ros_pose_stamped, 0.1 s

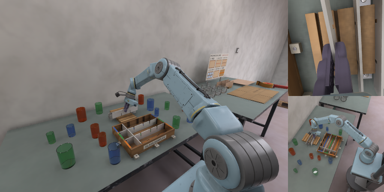R 716 -39 73, -3 46 -89, 100 8 1, 3. Base. Camera -4 315 476, 76 -54 -35, -58 -82 1
pose: {position: {x: 0.7161, y: -0.0386, z: 0.0734}, orientation: {x: -0.658, y: -0.715, z: -0.163, w: 0.169}}
gripper: {position: 0.0030}
base: {forward: 0.0000, left: 0.0000, turn_left: 0.000}

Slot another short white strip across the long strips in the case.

pose: {position: {x: 0.6977, y: -0.0349, z: 0.0933}, orientation: {x: -0.602, y: -0.763, z: -0.149, w: 0.181}}
gripper: {position: 0.0000}
